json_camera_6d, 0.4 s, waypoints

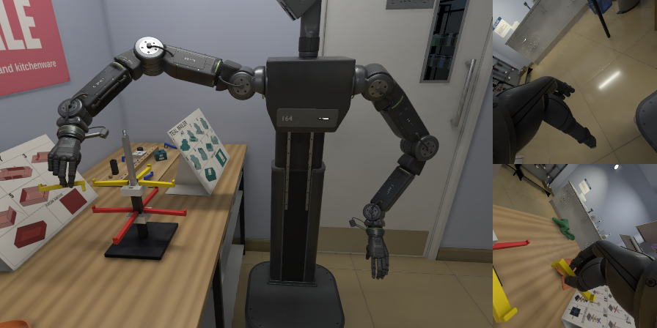R -459 48 767, -11 99 12, 31 15 -94, 8, tips 13 28 105, 18 48 105, 3 47 105, -8 34 56, -18 33 50. L 469 385 1108, 2 92 40, 9 -40 91, 81, tips 13 10 103, 18 -89 104, 3 -90 105, -11 -90 102, -24 -88 86. Base. Camera 1386, -2 -92 -39
{"right": {"position": [-0.459, 0.048, 0.767], "rotation": [0.945, 0.066, 0.321, 0.309, 0.153, -0.939], "gripper": 0.008, "thumb": [0.013, 0.028, 0.105], "index": [0.018, 0.048, 0.105], "middle": [0.003, 0.047, 0.105], "ring": [-0.008, 0.034, 0.056], "little": [-0.018, 0.033, 0.050]}, "left": {"position": [0.469, 0.385, 1.108], "rotation": [-0.996, -0.020, 0.090, 0.090, -0.395, 0.914], "gripper": 0.081, "thumb": [0.013, 0.010, 0.103], "index": [0.018, -0.089, 0.104], "middle": [0.003, -0.090, 0.105], "ring": [-0.011, -0.090, 0.102], "little": [-0.024, -0.088, 0.086]}, "base": [0.000, 0.000, 0.000]}

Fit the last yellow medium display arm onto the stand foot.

{"right": {"position": [-0.387, 0.039, 0.716], "rotation": [0.683, 0.012, 0.730, 0.723, 0.125, -0.679], "gripper": 0.000, "thumb": [0.014, 0.040, 0.101], "index": [0.018, 0.042, 0.103], "middle": [0.004, 0.043, 0.103], "ring": [-0.008, 0.034, 0.056], "little": [-0.018, 0.033, 0.050]}, "left": {"position": [0.469, 0.385, 1.108], "rotation": [-0.996, -0.021, 0.089, 0.090, -0.395, 0.914], "gripper": 0.081, "thumb": [0.013, 0.010, 0.103], "index": [0.018, -0.089, 0.104], "middle": [0.003, -0.089, 0.105], "ring": [-0.011, -0.090, 0.102], "little": [-0.024, -0.088, 0.086]}, "base": [0.000, 0.000, 0.000]}
